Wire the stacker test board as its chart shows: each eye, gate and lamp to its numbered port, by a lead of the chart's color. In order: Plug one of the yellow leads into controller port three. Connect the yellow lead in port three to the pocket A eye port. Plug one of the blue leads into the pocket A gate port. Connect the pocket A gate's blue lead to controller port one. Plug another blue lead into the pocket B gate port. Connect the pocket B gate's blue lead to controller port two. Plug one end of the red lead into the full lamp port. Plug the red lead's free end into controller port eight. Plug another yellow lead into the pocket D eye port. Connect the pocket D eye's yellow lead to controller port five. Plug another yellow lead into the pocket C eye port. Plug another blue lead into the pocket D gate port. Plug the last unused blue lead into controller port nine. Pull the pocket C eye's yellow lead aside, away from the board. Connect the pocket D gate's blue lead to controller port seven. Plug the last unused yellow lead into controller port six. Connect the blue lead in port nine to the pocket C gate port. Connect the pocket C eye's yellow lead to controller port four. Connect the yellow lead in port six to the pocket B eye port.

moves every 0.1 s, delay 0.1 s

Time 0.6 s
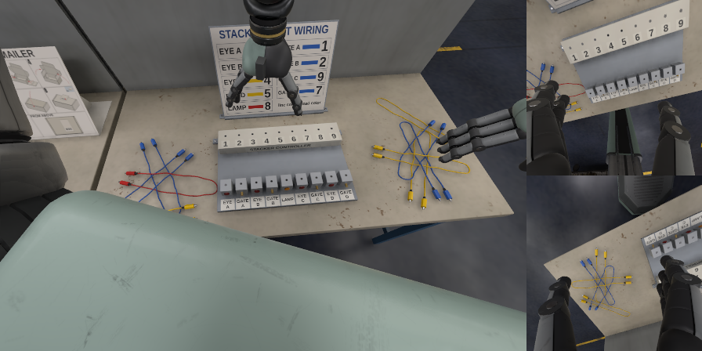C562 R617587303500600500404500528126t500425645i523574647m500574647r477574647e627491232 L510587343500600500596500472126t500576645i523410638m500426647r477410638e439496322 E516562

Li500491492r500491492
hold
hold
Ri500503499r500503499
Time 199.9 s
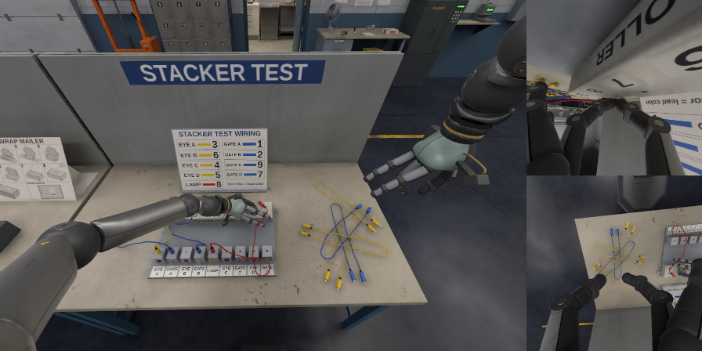C545 R594590327500600500400500500023t500479645i523603629m500519646r477603629e624497261 L496681385564562545441502581000t500511644i523402633m500494646r477402633e408600298 E500545

Lt500496500m500505500
L500500499t500495500m500505500
Lt500495500
L499499499t500494500m500505499
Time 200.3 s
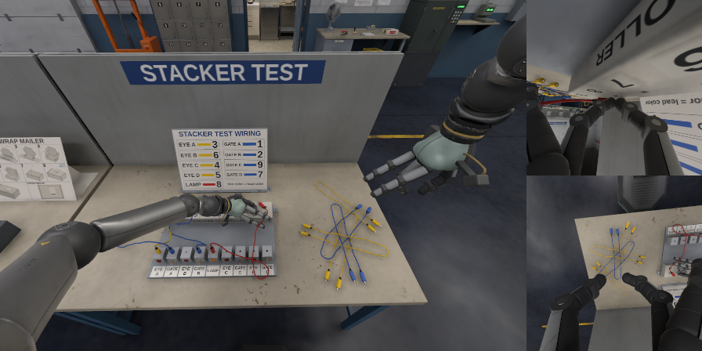C545 R594590327500600500400500500023t500479645i523603629m500519646r477603629e624497261 L496681385564562545441502581000t500510646i523398629m500495648r477397629e408600298 E500545

L499498499t500493499
Lt500492496i500500501m500513494r500501501
Lt500482490i500504504m500528484r500506505
Lt500475484i500506505m500539472
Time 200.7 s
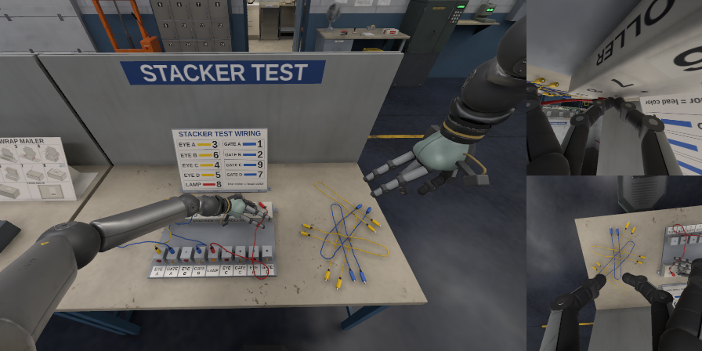C545 R594590327500600500400500500023t500479645i523603629m500519646r477603629e624497261 L496681385564562545441502581000t500507646i523397629m500495649r477398629e408600298 E500545

Lt500474484i500508506m500540471r500506505
Li500507506r500506505
Li500507505r500506505
Li500507504r500507505
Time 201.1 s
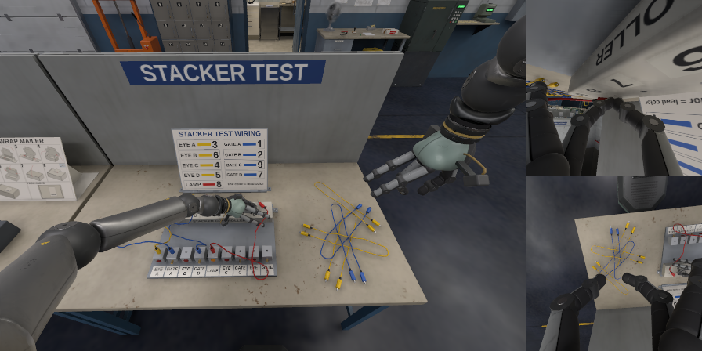C545 R594590327500600500400500500023t500479645i523603629m500519646r477603629e624497261 L496681385564562545441502581000t500506645i523406636m500495648r477405635e408600298 E500545

Li500507504r500506504
Li500507504
Li500507504r500504503
Li500507504r500504503
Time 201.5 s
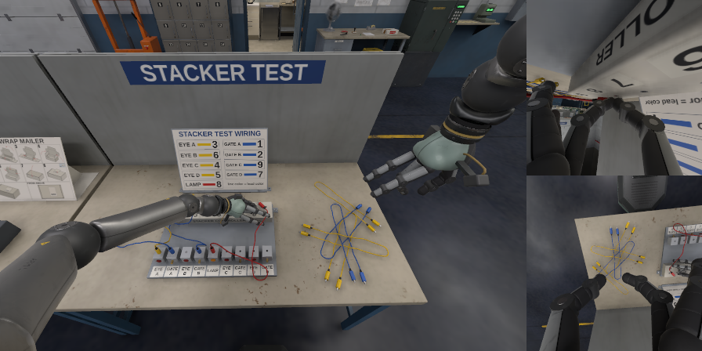C545 R594590327500600500400500500023t500479645i523603629m500519646r477603629e624497261 L496681385564562545441502581000t500506645i523415642m500495648r477412640e408600298 E500545

Li500506503r500503502
Li500505502r500499499
hold
hold
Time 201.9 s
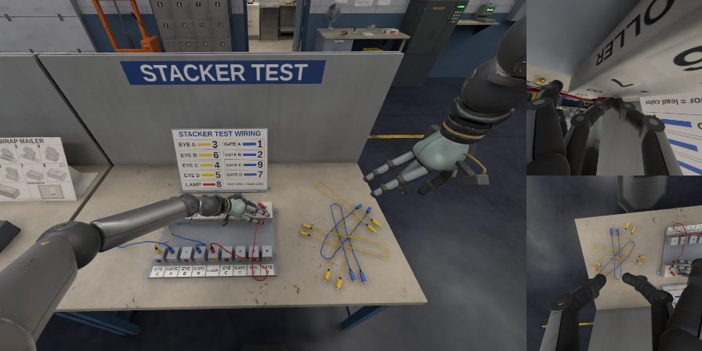C545 R594590327500600500400500500023t500479645i523603629m500519646r477603629e624497261 L496681385564562545441502581000t500506645i523421645m500495648r477416643e408600298 E500545

hold
hold
hold
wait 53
R505498502502504501500 Lr500497498
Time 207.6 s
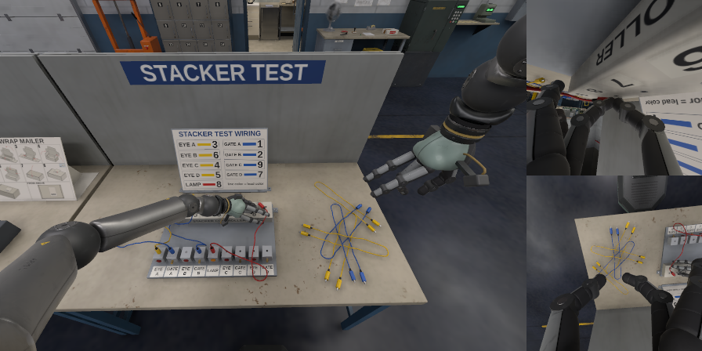C545 R594590327500600500400500500023t500479645i523603629m500519646r477603629e624497261 L496681385564562545441502581000t500506645i523422645m500495648r477416643e408600298 E500545

R512498505504509503500 Lt500481488i500496498m500533477
R518499507505513505500 Lt500496495i500486492m500512490r500489492
R521500508506515505500 Lt500511499i500482490m500491497r500483487
R523501509507517506500 L500498499t500514500i500481488m500485499r500484488
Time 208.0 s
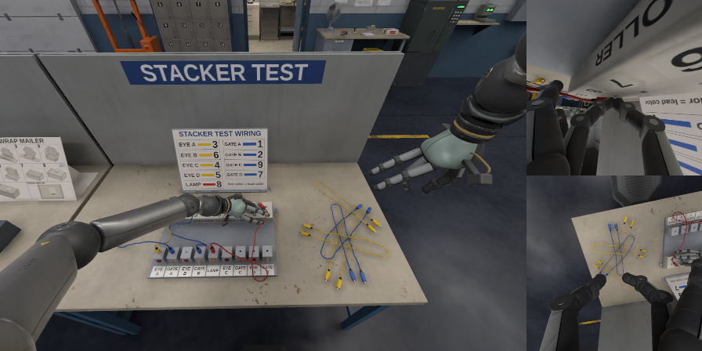C545 R598590329496600505401496512023t500479645i523603629m500519646r477603629e629500257 L496681385564562545441502581000t500507645i523419643m500495648r477416643e408600298 E500545

R522502509506517506500 Lt500513501i500486490
R522504508506517506500 L499498499r500493494
R521505507506517506500 L498498498
R521507507505518507500 L490497492498500503500i500498498r500496497
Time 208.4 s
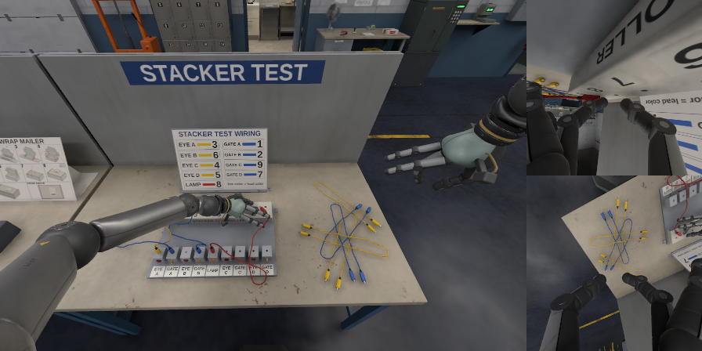C545 R609592334489598517409483538023t500479645i523603629m500519646r477603629e639512250 L496681385564562545441502581021t500520645i523399630m500481647r477404635e407600298 E500545

R520508507504517507500 L482496486495500507500
R519510506504517508500 L477490483492500511500
R518512506504517508500 L478483484490500513500r500496496
R517513506504517508500 L484474489490500513500r500496496
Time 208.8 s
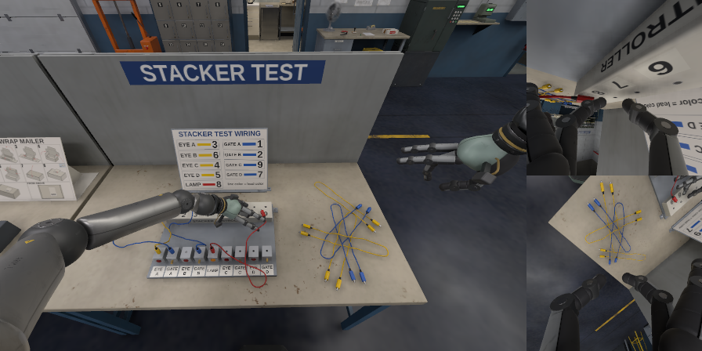C545 R617597338483595527425470559023t500479645i523603629m500519646r477603629e646524245 L489678379556573540441502580023t500521645i523398629m500481647r477401632e401593299 E500545

R517516506503517508500 L490465494492500512500
R515517506502517508500 L494457498495500507500
R513519506502517509500 L492449501497500502500
R510520505502516509500 L486449501497500500500
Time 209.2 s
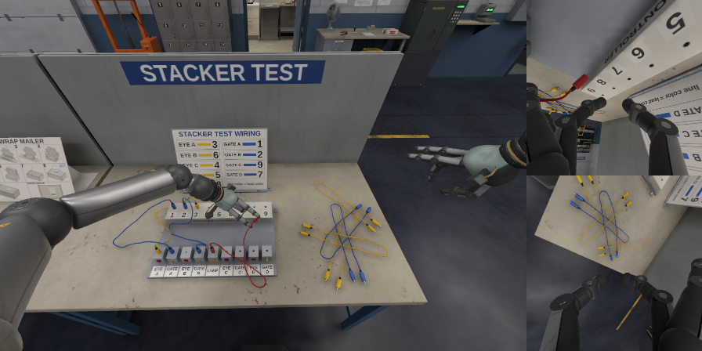C545 R623603341479592534444460573023t500479645i523603629m500519646r477603629e649534243 L484665377546583533440501580023t500521645i523398629m500481647r477401633e399584302 E500545

R507522505502516509500 L479452502497500499500
R505524506501516510500 L468464503495499497500e486477496
R503527507500516510500e501532501 L457477504494498496500
R500529507499517510500e500522501 L449489504493498495500
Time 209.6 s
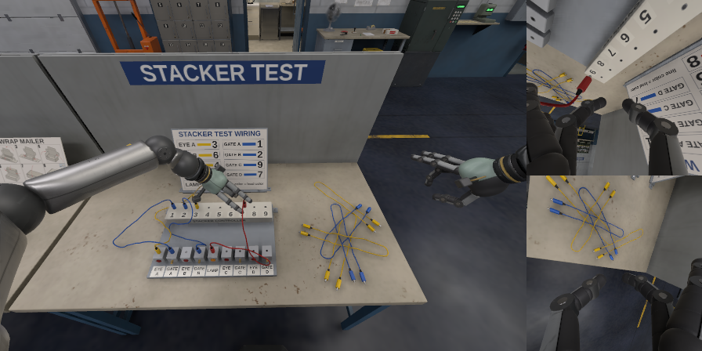C545 R627615346474587542473451583023t500479645i523603629m500519646r477603629e651556242 L473645379547584528439508579023t500521645i523398629m500481647r477401633e391572300 E500545

R497529507499516510500e499521501 L447498501492498494500
R493530508499516511500e498528504 L444499498492496493500
R489531509498515511500 L447498496493496492500
R484529511498515511500 L449489494494496492500
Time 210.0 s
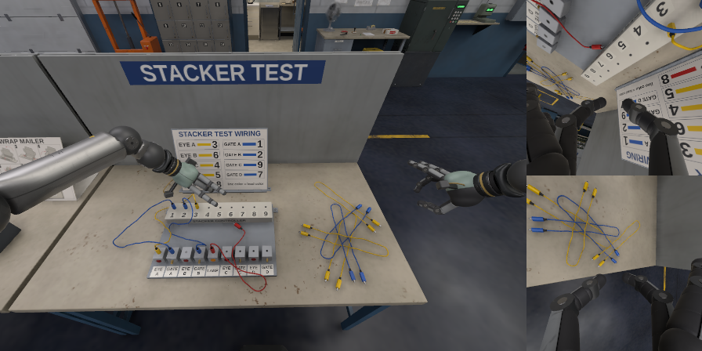C545 R626626350471584546499451587023t500479645i523603629m500519646r477603629e651564242 L453643379553582522437520575023t500521645i523398629m500481647r477401633e386570295 E500545

R479525513497515512500 L452478493495495491500
R473517514496514512500 L457471491496495490500
R467509516496514512500 L458468489496495489500
R460503517495514512500 L461467489496495489500
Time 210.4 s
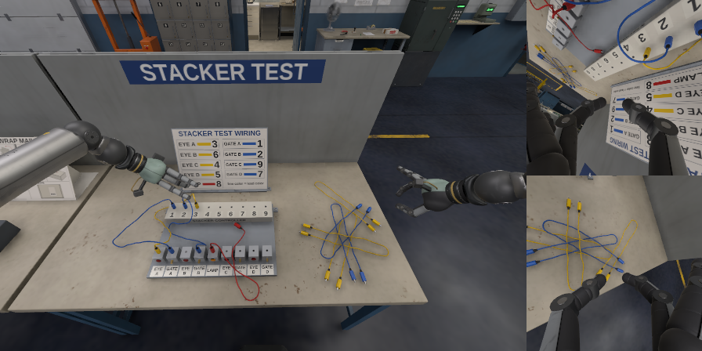C545 R617637357467581549526458587023t500479645i523603629m500519646r477603629e648579247 L433634376562576520436535569023t500521645i523398629m500481647r477401633e379567288 E500545

R454501518494513512500 L466469489497495490500
R451500519494511511500 L475475491498496492500
R448500518494510510500 L482482493499498494500
R447500517494509509500 L491490496500499497500
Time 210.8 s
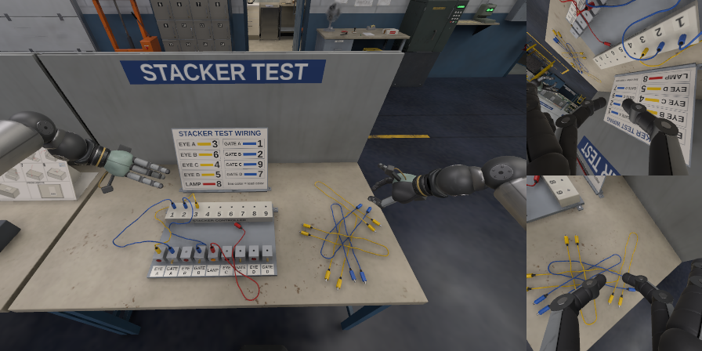C545 R598637365462579549549472583023t500479645i523603629m500519646r477603629e641591259 L418621373571567521438547562023t500521645i523398629m500481647r477401633e374563282 E500545

R448500515495508508500
R448500514495507507500e479507529
R447501513495506506500e478504530
R447500512495506505500 L501499498
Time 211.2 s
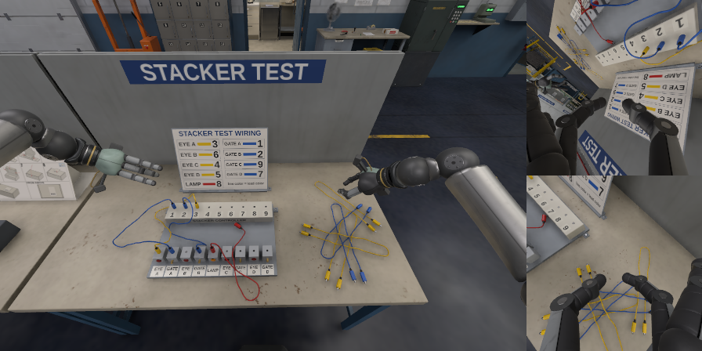C545 R574638373459578547561486578023t500479645i523603629m500519646r477603629e631599272 L416619372573565522438549562023t500521645i523398629m500481647r477401633e374562280 E500545

R447500510496505505500
R446499510496504505500
R445501509496504504500
R448504507497504502500
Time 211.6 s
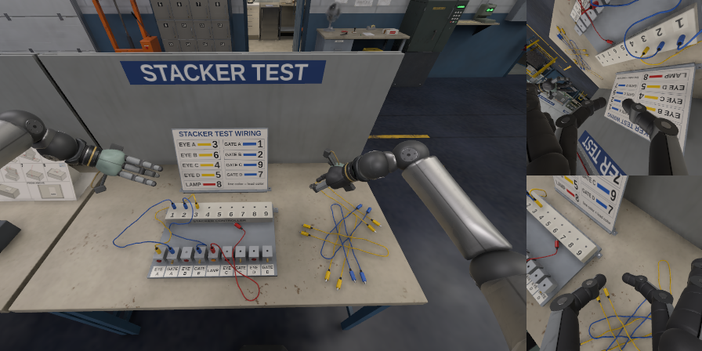C545 R550638378456578545568496573023t500479645i523603629m500519646r477603629e618603284 L416619372573565522438549562023t500521645i523398629m500481647r477401633e374562280 E500545

R449508505497504502500
R451518504498503502500
R457529503499503501500
R463539502499502501500
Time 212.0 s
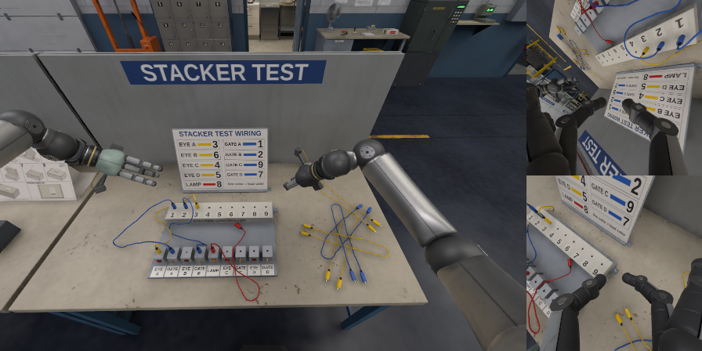C545 R528642381456579544572501570023t500479645i523603629m500519646r477603629e604607293 L416619372573565522438549562023t500521645i523398629m500481647r477401633e374562280 E500545

R469543501499502501500
R475545500500502500500
R480545499501502500500
R487535499
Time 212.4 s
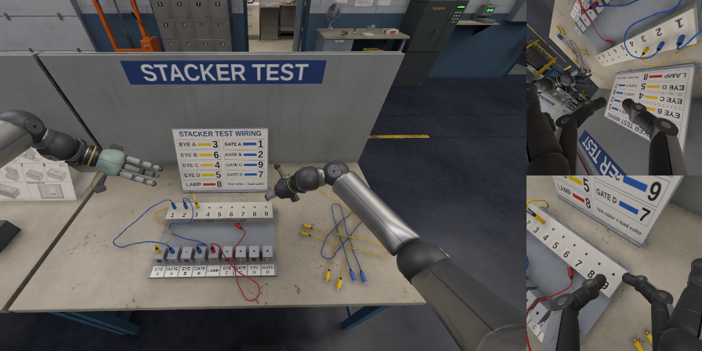C545 R513660382457579543574503567023t500479645i523603629m500519646r477603629e592614292 L416619372573565522438549562023t500521645i523398629m500481647r477401633e374562280 E500545

R492525499
R497513499
hold
hold
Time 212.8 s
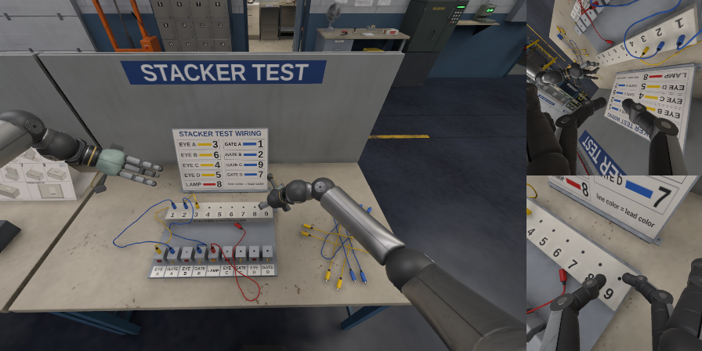C545 R508672383457579544574503567023t500479645i523603629m500519646r477603629e588618290 L416619372573565522438549562023t500521645i523398629m500481647r477401633e374562280 E500545

hold
hold
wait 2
R502499499 L503499498
R503499499
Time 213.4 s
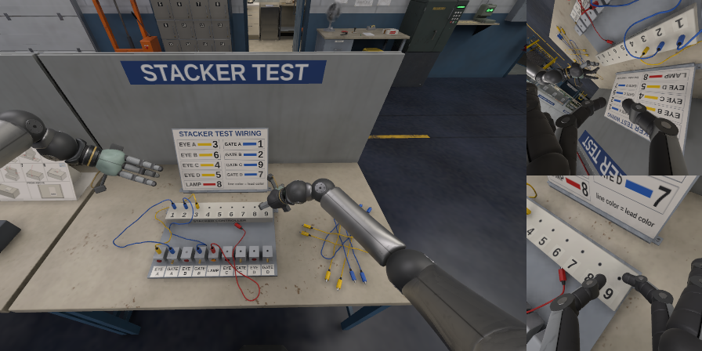C545 R508672383457579544574503567023t500479645i523603629m500519646r477603629e588618290 L417619372573565522438549562023t500521645i523398629m500481647r477401633e374563280 E500545

hold
hold
hold
R494491495498502498500
R487483491497505496500
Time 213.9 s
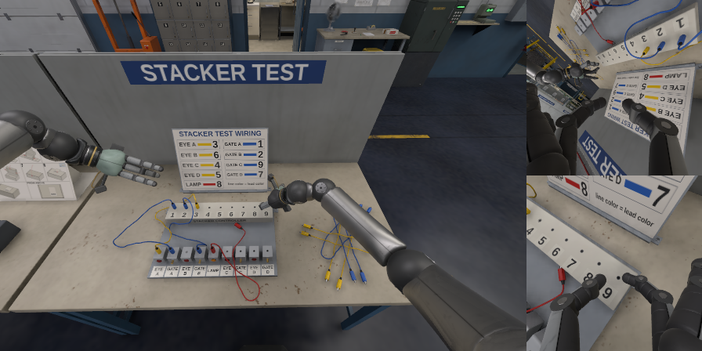C545 R508672382458579544575503566023t500479645i523603629m500519646r477603629e588618291 L417619372573565522438549562023t500521645i523398629m500481647r477401633e374563280 E500545

R477480485496508493500
R471485480495511490500e457506504
R465490477495512489500e443511498
R464497475494512489500e440511492
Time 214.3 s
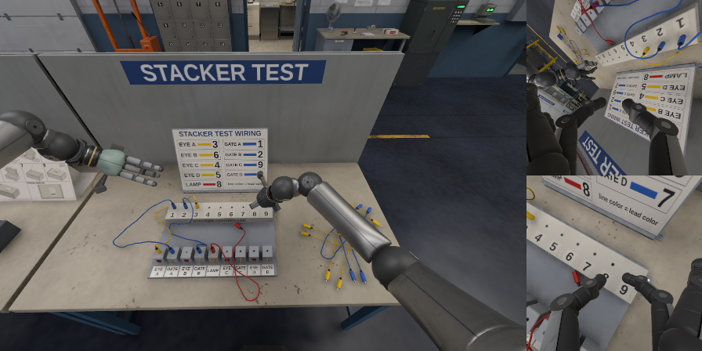C545 R498664376473586544583498555023t500479645i523603629m500519646r477603629e572621291 L417620371573565522438549562023t500521645i523398629m500481647r477401633e374563280 E500545

R464502474495512488500e444507491 L502498498
R467507476496512488500e454501494
R476517482497512489500e467495499
R485527487497511490500e476492503
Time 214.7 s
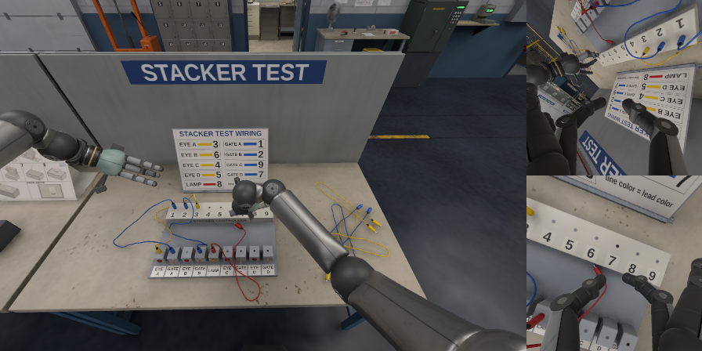C545 R484666367495591541591487540023t500479645i523603629m500519646r477603629e553622288 L417619371573565522438549562023t500521645i523398629m500481647r477401633e374562280 E500545

R495527494499508493500e486494504
R500520498500504497500e493497502
R501510498
R501503498500500500500
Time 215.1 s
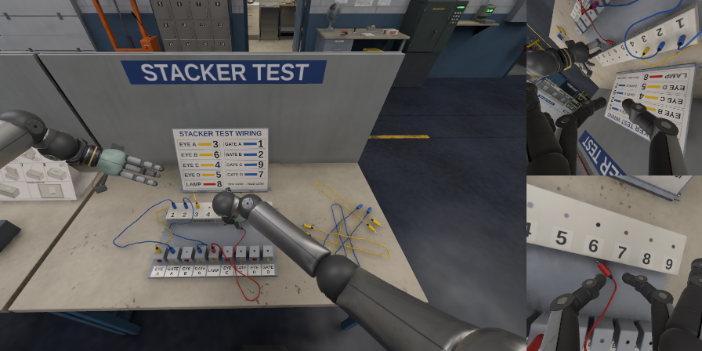C545 R481677364508592538593480531023t500479645i523603629m500519646r477603629e549621288 L417619371573565522438549562023t500521645i523398629m500481647r477401633e374563280 E500545

hold
hold
hold
hold
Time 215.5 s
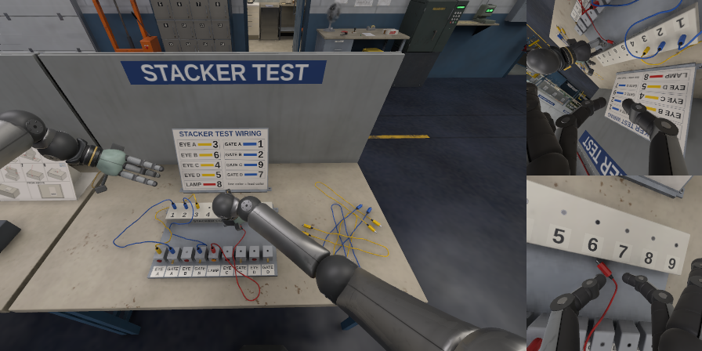C545 R481677365508592538593479531023t500479645i523603629m500519646r477603629e549621289 L417619372573565522438549562023t500521645i523398629m500481647r477401633e374563280 E500545

hold
R496507500t500503500m500497500
R493515502t500505500m500496500
R494515502m500495500
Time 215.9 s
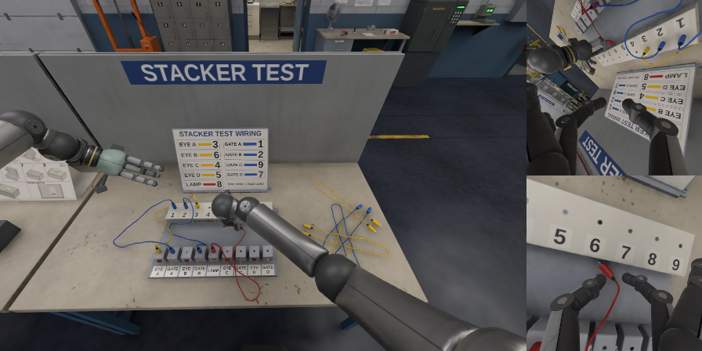C545 R479680365508592538593480531021t500480645i523603629m500518646r477603629e548620289 L417619372573565522438549562023t500521645i523398629m500481647r477401633e374563280 E500545

R498512501t500505500m500495500
R500510499t500505500m500495500
R501509498t500502500m500498500
Rt500508497i500498502m500488495r500498502
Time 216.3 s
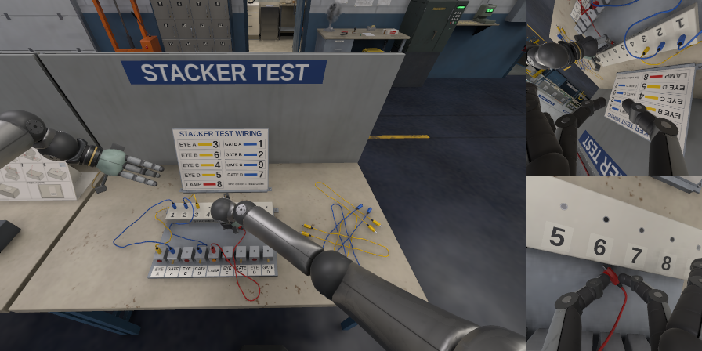C545 R478686366508592538593479531010t500485645i523603629m500513646r477603629e546619290 L417619371573565522438549562023t500521645i523398629m500481647r477401633e374563280 E500545

Rt500501500i500500501m500499500r500500501
R501499499t500504499m500495498
Ri500497502m500497499r500497502
Rt500503499i500496503m500495498r500496503
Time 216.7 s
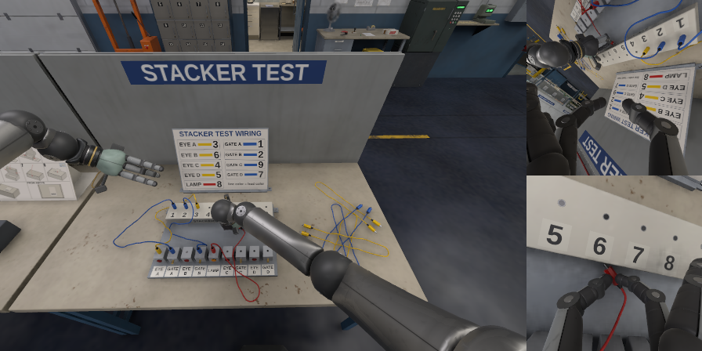C545 R478687366508592538593480531002t500488644i523602630m500509645r477602630e546619290 L417619372573565522438549562023t500521645i523398629m500481647r477401633e374563280 E500545

Rt500503499i500497503r500497503
Ri500499501r500499501
hold
Rm500497499
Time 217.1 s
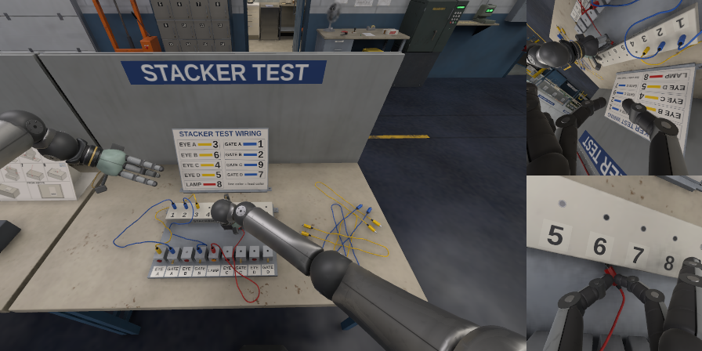C545 R478686366507592538593480531000t500490644i523597634m500507644r477597634e546619290 L417619372573565522438549562023t500521645i523398629m500481647r477401633e374563280 E500545

R502501499500501500500i500499500r500499500
R507501498500504500500
R513501497500506500500
R517501496500508500500i500496503r500495503
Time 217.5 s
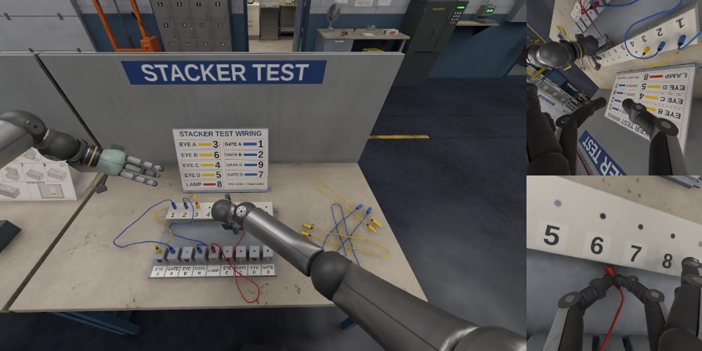C545 R480686365509592538594480527000t500490643i523595635m500506644r477595635e547620290 L417619372573565522438549562023t500521645i523398629m500481647r477401633e374563280 E500545

R519501496499509500500i500495504
R518501497499509500500
R517500497500509500500i500496502r500497502
R517500496500509500500i500498501r500498502e505506493
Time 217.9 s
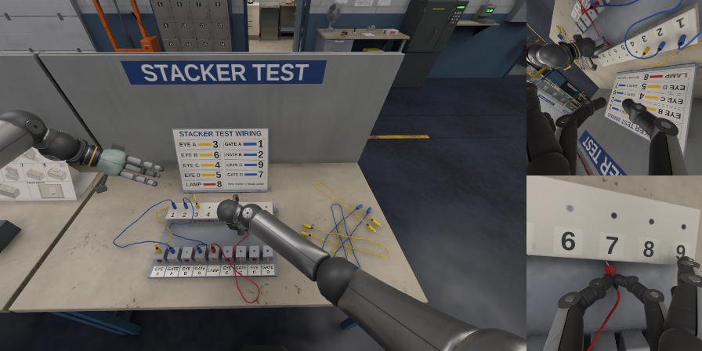C545 R486687364513593536597481516000t500490643i523591638m500506644r477591638e549622288 L417619372573565522438549562023t500521645i523398629m500481647r477401633e374563280 E500545

R518500496500509499500i500498501r500497502e504507492
R517500496500508499500t500502499i500497502m500496499r500496503e504505495
R517500496500508500500i500496502m500498499r500496502e505503498
R517500496500509500500i500495503m500496498r500496502
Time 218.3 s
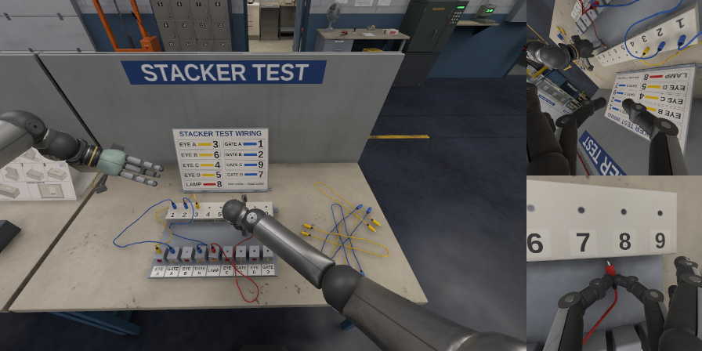C545 R494687363518593533598481503000t500490643i523587640m500506644r477587641e553625284 L417619372573565522438549562023t500521645i523398629m500481647r477401633e374563280 E500545

R517500497501509499500t500501500i500497502m500498499
R517500497501509499500t500502500i500499501m500497499
R517499497501508499500
R517499496500508499500t500497502i500513491m500505503r500515490
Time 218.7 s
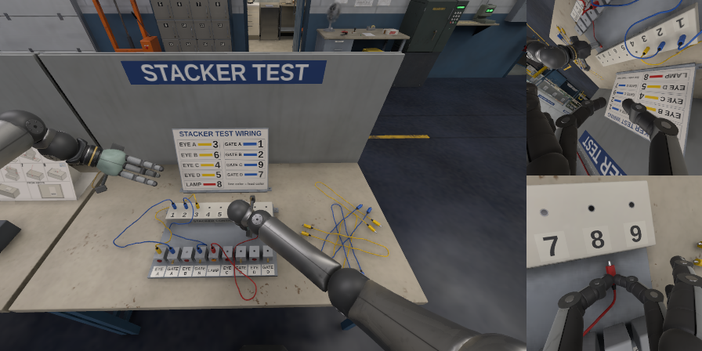C545 R500687362522592532598480491000t500490643i523585642m500506644r477584642e556626283 L417619372573565522438549562023t500521645i523398629m500481647r477401633e374563280 E500545

R516498496500508500500r500514491
R511490497501506500500i500513491r500513491
R508482499501504500500t500497501i500510492r500509493
R503476500t500499500m500501500
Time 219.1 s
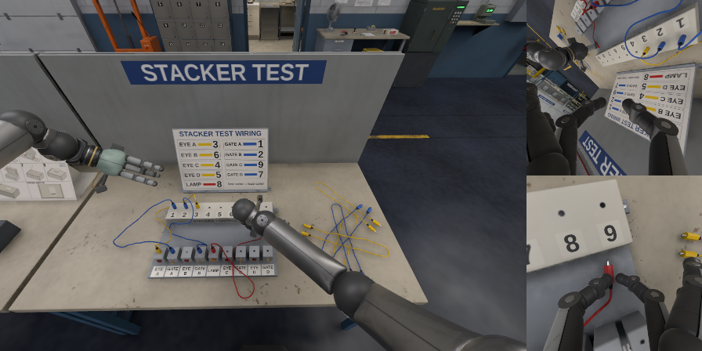C545 R505684361525592530596480481004t500488645i523598633m500510647r477598633e559628282 L417619372573565522438549562023t500521645i523398629m500481647r477401633e374563280 E500545

R501477499
R500486499
hold
hold
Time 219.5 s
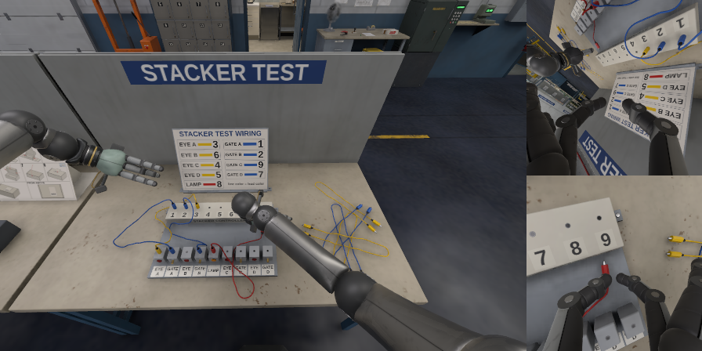C545 R506677361525592530596480480005t500487645i523602629m500510647r477603629e560628282 L417619372573565522438549562023t500521645i523398629m500481647r477401633e374563280 E500545

R501499499
Rt500499500m500502500
R501496499t500495500m500505500
R501495499t500492500m500509500
R501496499t500492500
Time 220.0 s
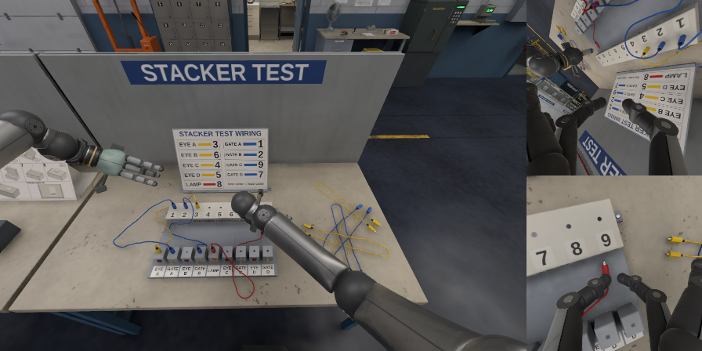C545 R505676361525592530596480480012t500484645i523603629m500514647r477603629e559627282 L417619372573565522438549562023t500521645i523398629m500481647r477401633e374563280 E500545

hold
hold
hold
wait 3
R500489497501500500500
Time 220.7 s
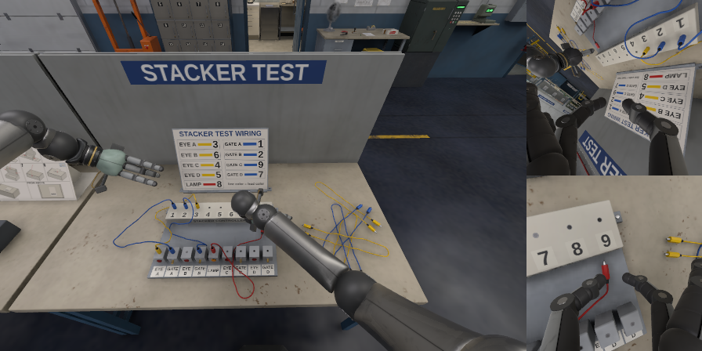C545 R505676361525592530596480480023t500479645i523603629m500520647r477603629e559627282 L417619372573565522438549562023t500521645i523398629m500481647r477401633e374563280 E500545

R499479494503499501500
R497476489508498504500
R496481484512497506500
R496497482514496507500 L502499498500500500500
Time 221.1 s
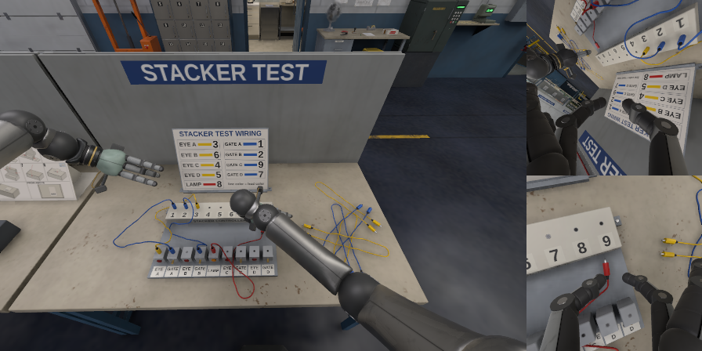C545 R504668358521590538597485481023t500479645i523603629m500520647r477603629e567629280 L417619371573565522438549562023t500521645i523398629m500481647r477401633e374563280 E500545

R496513484514496507500
R499522490513496507500
R501524495511497506500e526493505
R502522498508498504500e513496502
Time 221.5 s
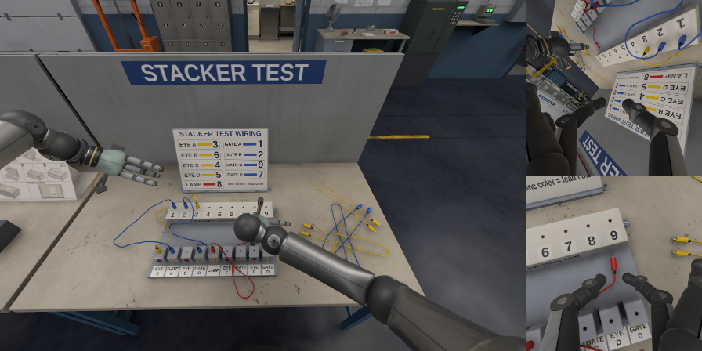C545 R502674353510582556599499485023t500479645i523603629m500520647r477603629e581627281 L417619372573565522438549562023t500521645i523398629m500481647r477401633e374563280 E500545

R502517498505498503500e505499499
R501509498e502500498
Re499501499
R501500499501500500500
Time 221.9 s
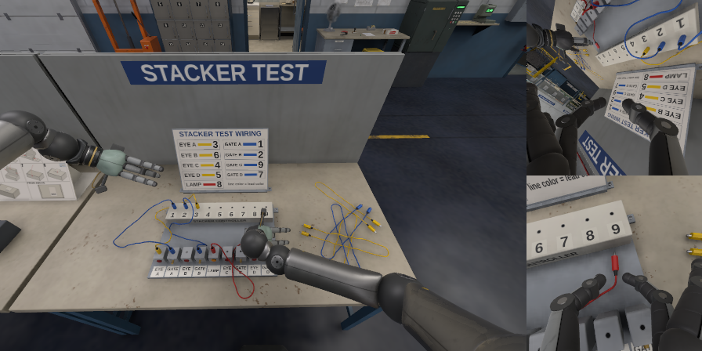C545 R502680352506579561599503487023t500479645i523603629m500520647r477603629e583627281 L417620372573565522438549562023t500521645i523398629m500481647r477401633e374563280 E500545

hold
hold
hold
hold
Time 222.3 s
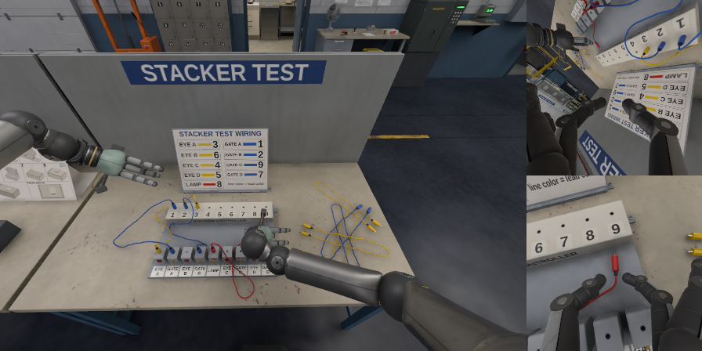C545 R502680352506579561599503487023t500479645i523603629m500520647r477603629e583626281 L417620372573565522438549562023t500521645i523398629m500481647r477401633e374563280 E500545

hold
R502508504e493506493
R504517509e489510489
R504519509e488509489
R503514508e489506492
